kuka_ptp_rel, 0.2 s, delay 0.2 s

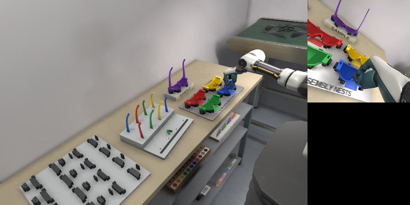R joints 18 41 72 42 -56 -5, 507 -539 46, 2 0 -100, 99 -13 2, 0, tips 13 39 125, 23 48 125, 7 55 126, -10 42 57, -22 41 52. Torso joints 433. Base. Camera 62 489 697, 59 -57 -56, -73 -67 -9

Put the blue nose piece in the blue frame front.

PTP_REL {A1 -0.30, A2 0.24, A3 0.69, A4 0.00, A5 -0.26, A6 0.47}
